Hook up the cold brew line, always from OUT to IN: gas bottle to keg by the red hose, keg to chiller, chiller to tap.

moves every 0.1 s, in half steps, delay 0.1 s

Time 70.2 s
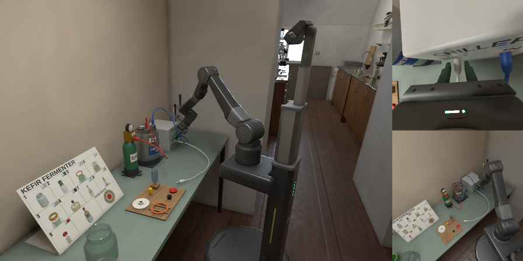C521 R466686671443582489533534588032e525559631

R513482501
R523466501
R541450500
R557436494504500500500
R573432470508498501500
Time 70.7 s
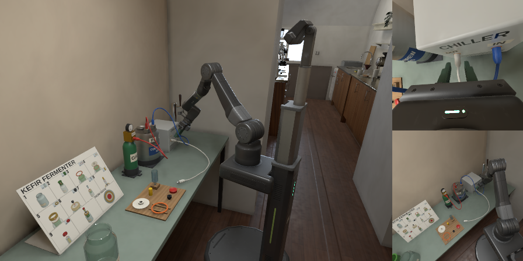C521 R475675671443582491533533589032e533550627

R580438443513496501500
R574454416515490500500
R561470396518480499500
R541484383520472500500
R524496376520468500500
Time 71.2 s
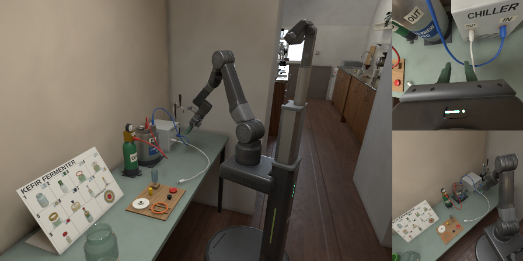C521 R492664648443582495520519596032e545533610

R513506371518464499500
R505510370515460500500
R498514369515458500500
R496520370515456500500
R493522371513454501500
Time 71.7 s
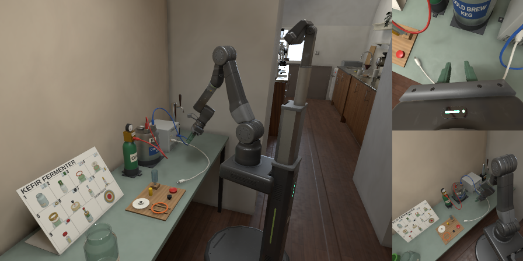C521 R493668613447584488483503598032e543529596

R491524372511454500500
R491528372509454499500
R491532372504454500500
R492538375503456497500
R493546382502458494500
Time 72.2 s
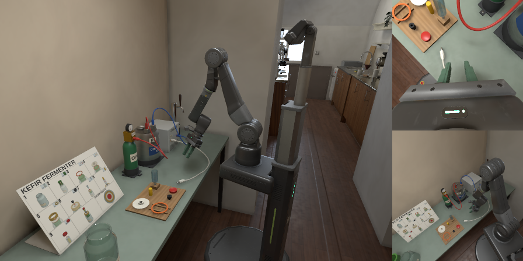C521 R491676578456586474443496582032e529532585

R497554399499464493500
R498560421497474492500
R500558454496484494500
R501550483
R501528498
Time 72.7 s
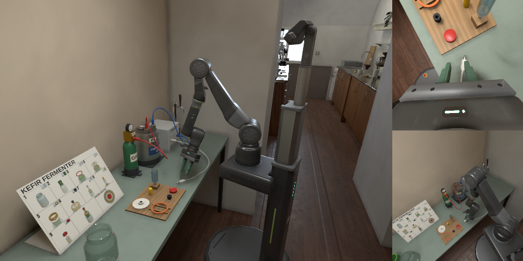C521 R490691560467588465427500568032e509545580

R502508501
hold
hold
hold
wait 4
R492520508499506502503
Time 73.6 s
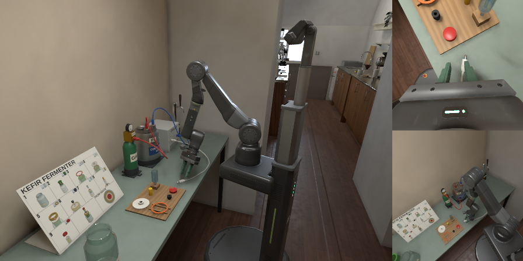C521 R490692560467588465427500568032e508547581

R482540516497514503500
R480548516496514505500
R487546510498510504500
R496534505499506502500
R499518502
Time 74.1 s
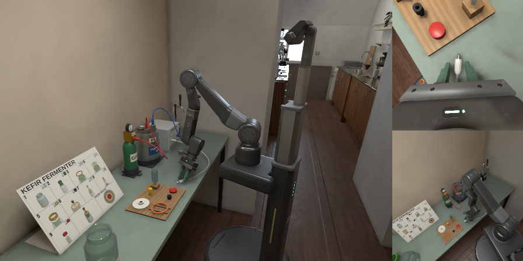C521 R486704563462586466434500575035e498560591

R502508501
hold
hold
R503498499500500500465
hold
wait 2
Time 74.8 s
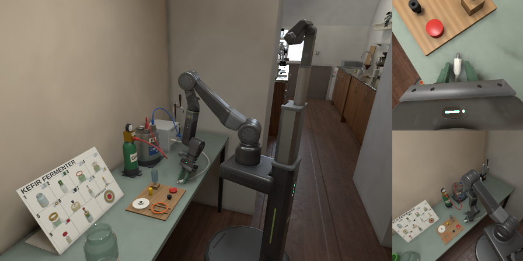C521 R486705563461586466434500575024e497561591

hold
hold
hold
hold
R502482501
R503464503
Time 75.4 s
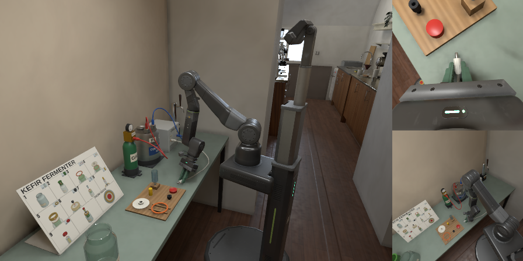C521 R486704563461586466434500575016e498560591

R508452516500504500500
R516446535499512502500
R529448566499520502500
R537454593497528501500
R538466607496530500500
